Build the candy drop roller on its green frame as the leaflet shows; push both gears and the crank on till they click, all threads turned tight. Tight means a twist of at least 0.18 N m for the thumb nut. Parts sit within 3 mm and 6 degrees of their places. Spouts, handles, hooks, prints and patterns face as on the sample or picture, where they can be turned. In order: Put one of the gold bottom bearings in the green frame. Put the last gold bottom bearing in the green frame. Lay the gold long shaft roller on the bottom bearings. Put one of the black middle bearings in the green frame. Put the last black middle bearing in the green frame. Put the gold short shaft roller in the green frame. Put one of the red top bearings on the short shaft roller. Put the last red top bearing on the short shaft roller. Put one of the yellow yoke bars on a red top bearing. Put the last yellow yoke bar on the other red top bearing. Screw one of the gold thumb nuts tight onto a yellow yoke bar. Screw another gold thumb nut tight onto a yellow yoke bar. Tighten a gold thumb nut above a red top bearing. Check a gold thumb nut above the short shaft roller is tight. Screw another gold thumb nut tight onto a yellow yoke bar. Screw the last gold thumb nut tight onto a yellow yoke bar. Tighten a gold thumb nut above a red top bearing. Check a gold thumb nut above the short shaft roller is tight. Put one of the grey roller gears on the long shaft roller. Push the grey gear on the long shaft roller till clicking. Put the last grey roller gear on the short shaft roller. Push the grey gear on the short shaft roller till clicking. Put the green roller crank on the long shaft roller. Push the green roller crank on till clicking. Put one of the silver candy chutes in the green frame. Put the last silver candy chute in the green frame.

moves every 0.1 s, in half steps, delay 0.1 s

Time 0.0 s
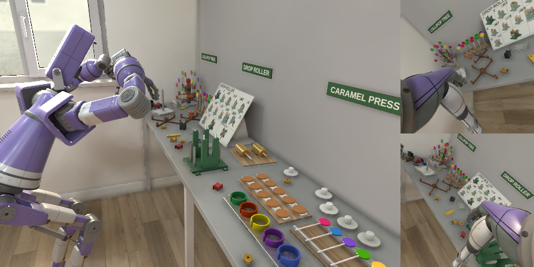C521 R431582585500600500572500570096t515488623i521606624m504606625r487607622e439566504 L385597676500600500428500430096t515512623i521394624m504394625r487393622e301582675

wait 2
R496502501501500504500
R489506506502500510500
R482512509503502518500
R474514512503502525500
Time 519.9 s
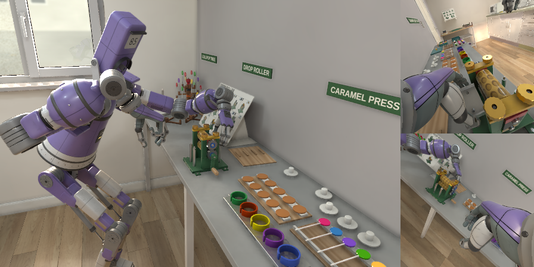C521 R460586459500600500586500550028t515525624i524569625m506568625r490540566e376571435 L520621553471595489464500593081t515500624i524403626m507404625r490457556e473604621

Lt500506500i500496500m500496500r500501505
Li500501500m500499500r500501505
Lr500501505
Li500501500r500501504
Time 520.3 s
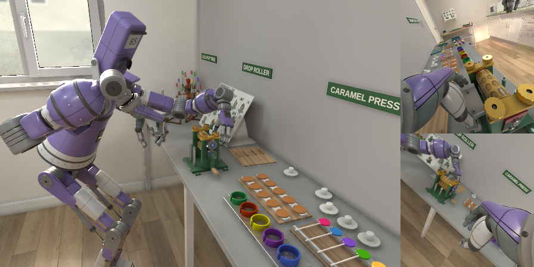C521 R460586459500600500586500550028t515525624i524569625m506568625r490540566e376571435 L520621553471595489464500593093t515507624i524400626m507399625r490458562e473604621

L500498500r500501503
L500484500
L500466500
L500442500
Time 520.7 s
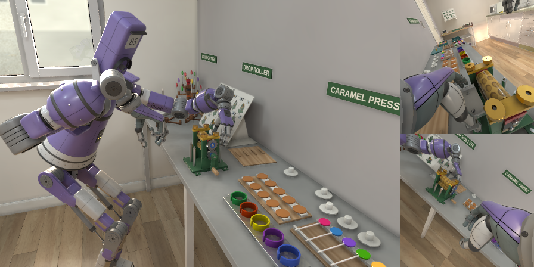C521 R460586459500600500586500550028t515525624i524569625m506568625r490540566e376571435 L520619553471595489464500593092t515507624i524400626m507399625r490460566e473604621

L500428500
L500422500
L500424500
L499436498
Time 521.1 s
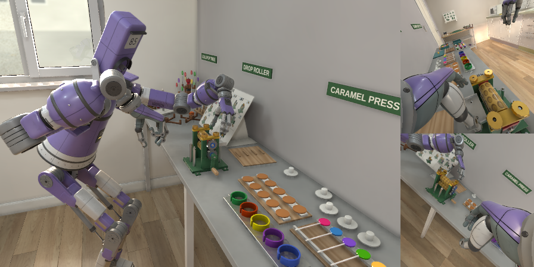C521 R460586459500600500586500550028t515525624i524569625m506568625r490540566e376571435 L520605553471595489464500593092t515507624i524400626m507399625r490460566e476597620

L500458500
L500482500
hold
hold
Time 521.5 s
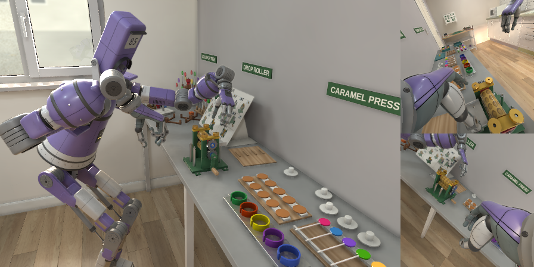C521 R460586459500600500586500550028t515525624i524569625m506568625r490540566e376571435 L520597553471595489464500593092t515507624i524400626m507399625r490460566e477591618

L500500500
hold
L497506510503500497500t500502500i500498500m500499500
L493514528505500490500
L486528554507500480500e481526565
L479540581512500470500
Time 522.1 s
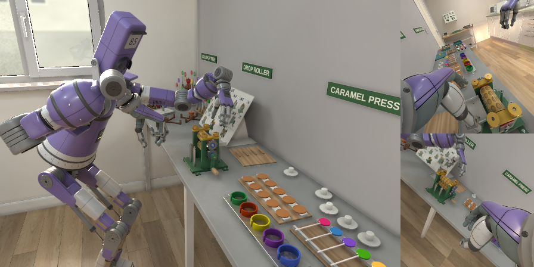C521 R461587459500600500586500550028t515525624i524569625m506568625r490540566e376571435 L519599556476597491464500593096t515509624i524397625m507398625r490460566e477592621

L474552597515500467500
L473556604516500462500
L475556599515500465500
L478552589513500467500
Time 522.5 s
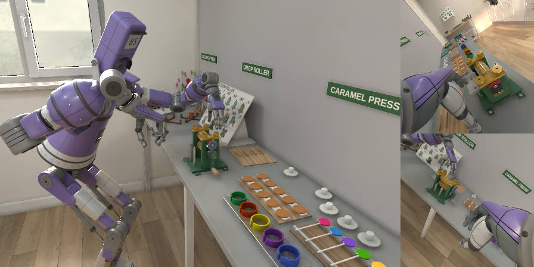C521 R461586459500600500586500551028t515525624i524569625m506568625r490540566e376571435 L515610576501600501464500593096t515509624i524398625m507398625r490460566e468600641

L480550578511500472500
L482550571510500475500
L484564566511500477500
L488580554508500482500
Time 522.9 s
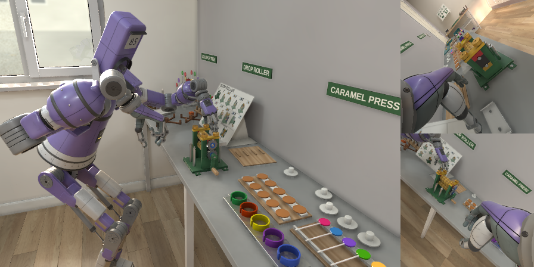C521 R460586459500600500586500550028t515525624i524569625m506568625r490540566e376571435 L512620593521597508464500593096t515509624i524398625m507398625r490460566e453605658

L490582536506500487500
L496564517
L498540505
L500518500
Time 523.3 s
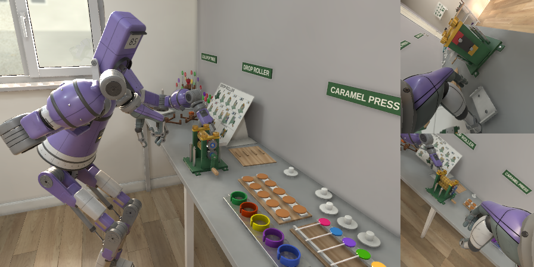C521 R460586459500600500586500550028t515525624i524569625m506568625r490540566e376571435 L511634599529595512464500593096t515509624i524398625m507398625r490460566e441608667

hold
hold
hold
L500512500
L500526500
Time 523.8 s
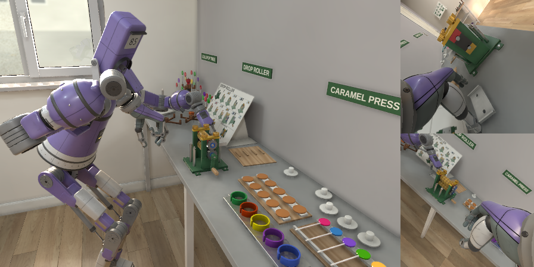C521 R460586459500600500586500550028t515525624i524569625m506568625r490540566e376571435 L511636599529595512463500593096t515509624i524398625m507398625r490460566e440609667

L500536500500502500500
L500538500
L500534500
L500526500
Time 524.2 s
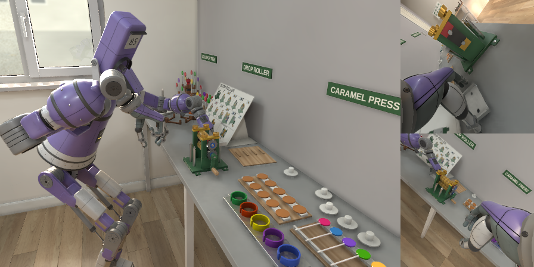C521 R460586459500600500586500550028t515525624i524569625m506568625r490540566e376571435 L511643599529595511464500593096t515509624i524398625m507398625r490460566e439611667

L500514500
hold
L500500500
hold
Lt500496500i500501500m500502500
Lt500494500i500503500m500505500
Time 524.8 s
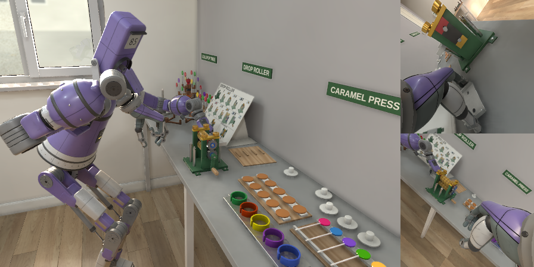C521 R460586459500600500586500550028t515525624i524569625m506568625r490540566e376571435 L511646599529595511464500593096t515509624i524398625m507398625r490460566e438612667

Lt500495500i500503500
Lt500495500i500504500m500505500
Lt500494500i500504500m500505500
Lt500494500i500504500m500505500
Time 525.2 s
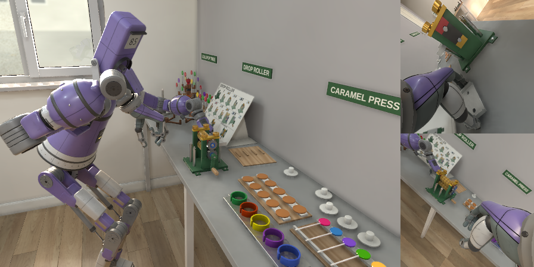C521 R460586459500600500586500550028t515525624i524569625m506568625r490540566e376571435 L511646599529595511464500593084t515502624i524402626m507403625r490460566e438612667

Lt500494500i500503500m500505500
Lt499500500i500504500m499500500
hold
Lt500490501i500502501m500504500r500500499
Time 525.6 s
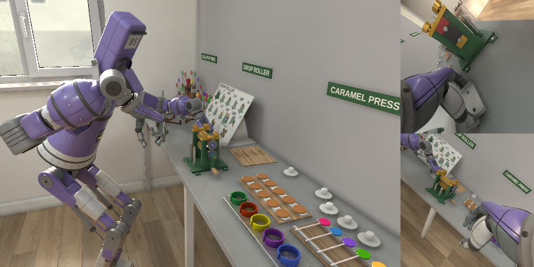C521 R460586459500600500586500550028t515525624i524569625m506568625r490540566e376571435 L511646599529595511464500593077t516499624i523406626m506406625r490460566e438612667

Lt501480500i500505501m500508500r500500497
Lt501474499i500509501m500512499
Li499511501r500500497
Lt501477499r500500497
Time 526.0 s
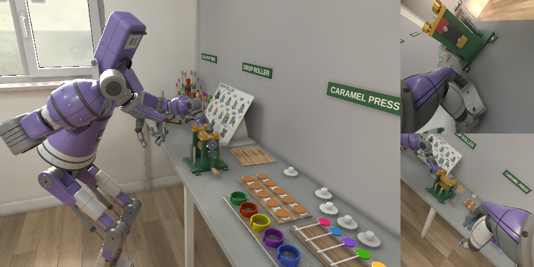C521 R460586459500600500586500550028t515525624i524569625m506568625r490540566e376571435 L511646599529595511464500593075t515496625i524406626m506406625r490460563e438612667

hold
Lr500500497
hold
L500496500r500499497
L500480500
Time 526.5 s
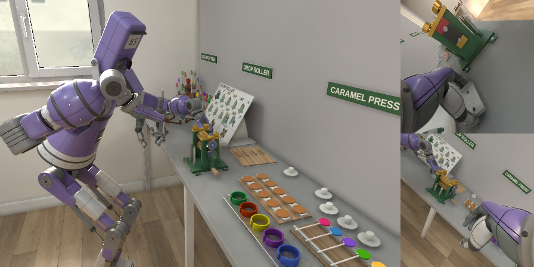C521 R460586459500600500586500550028t515525624i524569625m506568625r490540566e376571435 L511646599529595511464500593075t516496625i523406626m506406625r490460559e438612667

L500456500
L500430500r500499499
L500410500
L500394500
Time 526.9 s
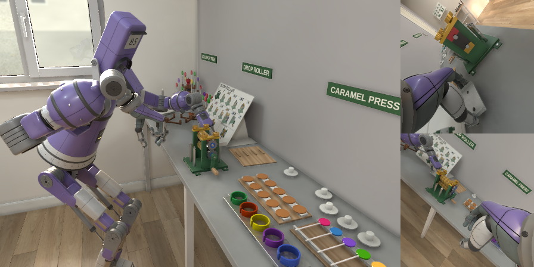C521 R460586459500600500586500550028t515525624i524569625m506568625r490540566e376571435 L511635599529595511464500593075t516496625i523406626m506406625r490458557e440609667

L500384500r500499499
L499378496
L496374489
L486386463
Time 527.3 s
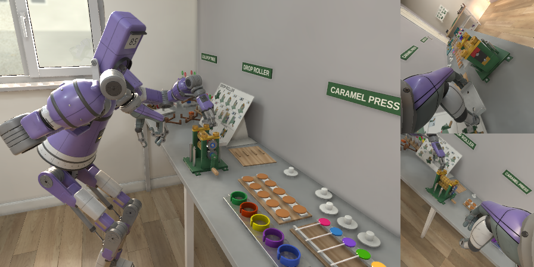C521 R460586459500600500586500550028t515525624i524569625m506568625r490540566e376571435 L511612599529595511464500593075t516496625i523406626m506406625r490457556e447602665

L475400434
L464432409
L455454391
L452478383499502498500
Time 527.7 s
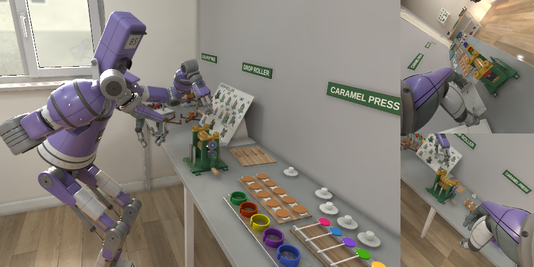C521 R460586459500600500586500550028t515525624i524569625m506568625r490540566e376571435 L505594585529595512464499593075t516496625i523406626m506406625r490457556e460595655

L451492382
L452500383498502501500
L454504389
L458508400e531486422
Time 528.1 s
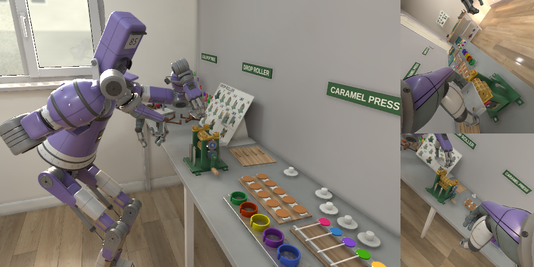C521 R460586459500600500586500550028t515525624i524569625m506568625r490540566e376571435 L495592561529595511465500594075t516496625i523406626m506406625r490457556e472593638

L463516412e521476443
L469536422e513490455
L476558436e504518466
L494578466498502501500
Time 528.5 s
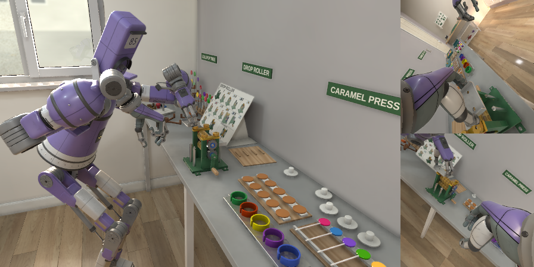C521 R460586459500600500586500550028t515525624i524569625m506568625r490540566e376571435 L487597543529595511465500594075t516496625i523406626m506406625r490457556e476589624

L510586492
L520572507
L518548508
L513522506
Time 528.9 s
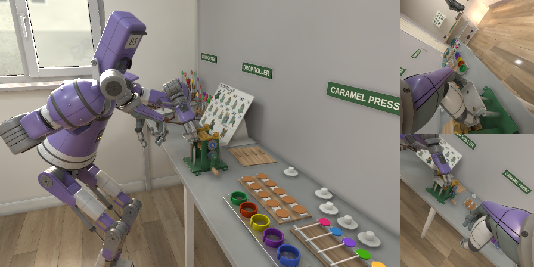C521 R461586459500600500586500550028t515525624i524569625m506568625r490540566e376571435 L489612541529595510466500594075t516496625i523406626m506406625r490457556e474599625

L505508502
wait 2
L500502500
L500506500502502499500
L498510501
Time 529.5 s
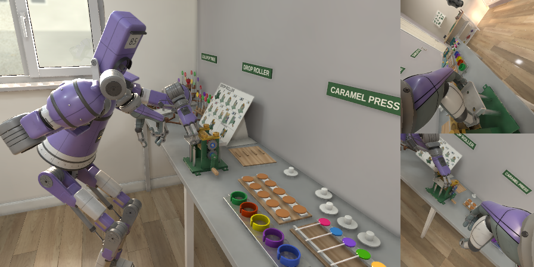C521 R460586459500600500586500550028t515525624i524569625m506568625r490540566e376571435 L490614542529595510466500594075t516496625i523406626m506406625r490457556e473601626

L499512503502502499500
L499512503
L498510501
L500510500502502499500
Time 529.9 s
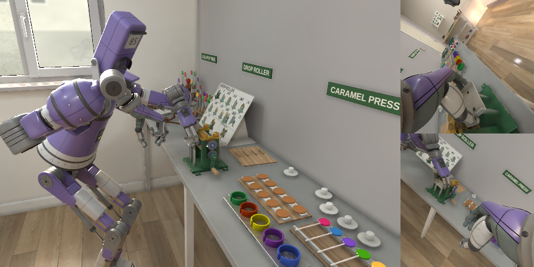C521 R460586459500600500586500550028t515525624i524569625m506568625r490540566e376571435 L490617542530595511467499595075t516496625i523406626m506406625r490457556e472602627

L500510500
L500510500
L500510500
L500510500
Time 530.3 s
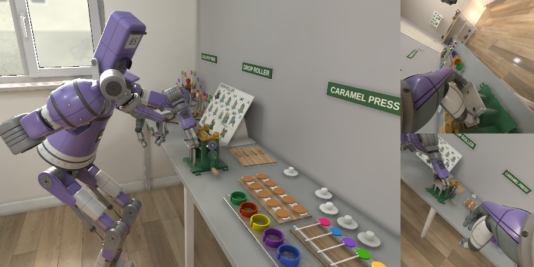C521 R460586459500600500586500550028t515525624i524569625m506568625r490540566e376571435 L490619542530595512468499595075t516496625i523406626m506406625r490457556e472603627

L500512500
hold
L500504500
hold
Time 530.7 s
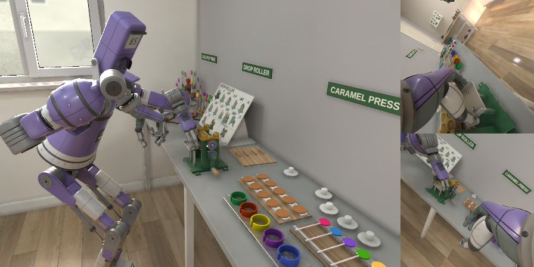C521 R460586459500600500586500550028t515525624i524569625m506568625r490540566e376571435 L490621542530595511468499595074t516496625i523406626m506407625r490457556e471604628

hold
Lt501489500i500505500m500506500
Lt500501500i500501500m500501500
Li500499500m500499500
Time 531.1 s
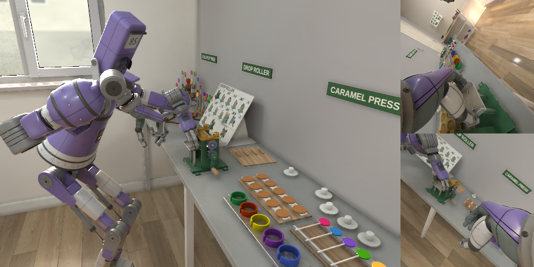C521 R460586459500600500586500550028t515525624i524569625m506568625r490540566e376571435 L490621542530595511468499595075t516497625i523406626m506406625r490457556e471604628

Lt500501500i500498500m500498500
Lt500501500i500498500m500497500
Lt500502500i500497500m500497500
Lt500507500i500495500m500495500r500501504
Lt499507500r500501505
Li500499500m500498500r500501505
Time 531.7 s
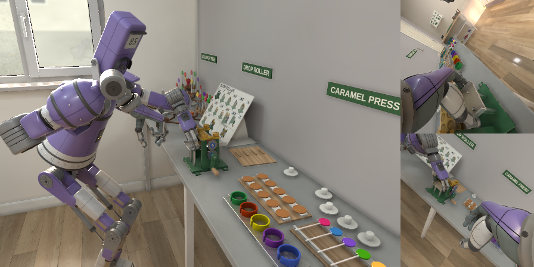C521 R460586459500600500586500550028t515525624i524569625m506568625r490540566e376571435 L490621542530595511468499595085t516502625i523401626m506402625r490457557e471604628

Lr500501505
Lr500501505
Lr500501504
L500490500
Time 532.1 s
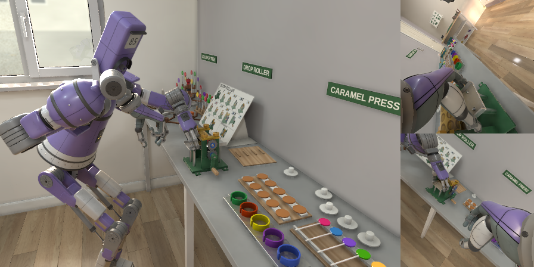C521 R460586459500600500586500550028t515525624i524569625m506568625r490540566e376571435 L490621542530595511468499595092t515507624i523400626m506400625r490459564e471604628

L500472500
L500448500
L500426500
L499412503
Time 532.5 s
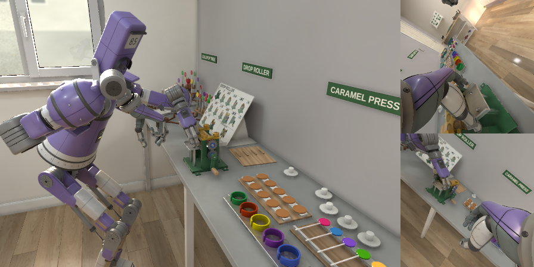C521 R460586459500600500586500550028t515525624i524569625m506568625r490540566e376571435 L490616542530595511468499595092t515507624i523400626m506400625r490460566e473601627

L500410506
L501424525
L501440553
L500452581
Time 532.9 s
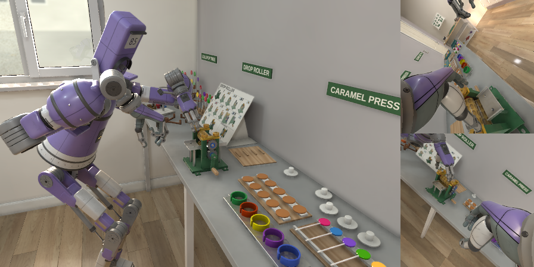C521 R460586459500600500586500550028t515525624i524569625m506568625r490540566e376571435 L490598544530595511468499595092t515507624i523400626m506400625r490460566e476591624

L499456601
L500458609501500502500
L502458613e460480592
L502458608
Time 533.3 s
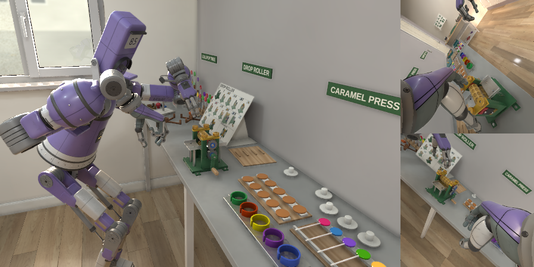C521 R460586459500600500586500550028t515525624i524569625m506568625r490540566e376571435 L490589563530595511468499595092t515507624i523400626m506400625r490460566e472588639

L500462598
L500470579
L500478558
L501488532
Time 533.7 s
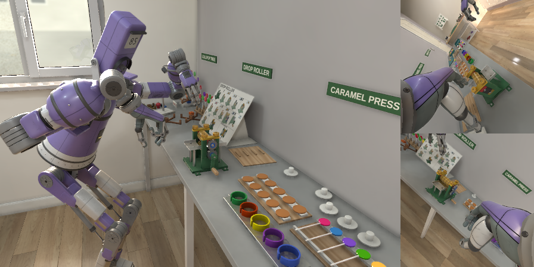C521 R460586459500600500586500550028t515525624i524569625m506568625r490540566e376571435 L490581583530595511468499595092t515507624i523400626m506400625r490460566e463584654

hold
L501498502
hold
L500500500
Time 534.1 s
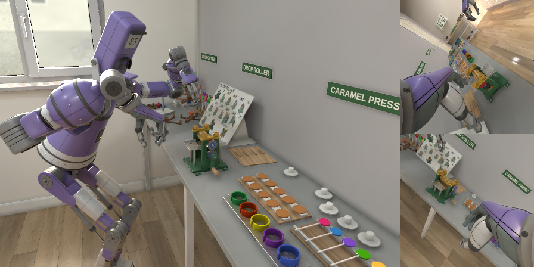C521 R460586459500600500586500550028t515525624i524569625m506568625r490540566e376571435 L491579587529595511468499595092t515507624i523400626m506400625r490460566e461584657

hold
hold
hold
hold
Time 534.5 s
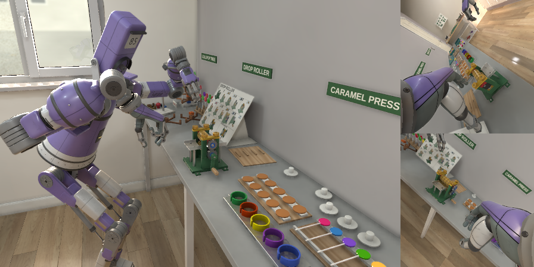C521 R460586459500600500586500550028t515525624i524569625m506568625r490540566e376571435 L491579587529595511468498595092t515507624i523400626m506400625r490460566e462584657

hold
hold
hold
hold
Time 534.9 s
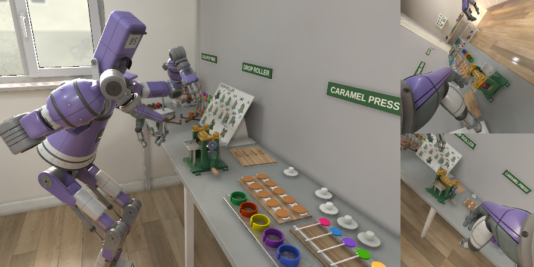C521 R460586459500600500586500550028t515525624i524569625m506568625r490540566e376571435 L491579587529595512468498595092t515507624i523400626m506400625r490460566e462584657

done
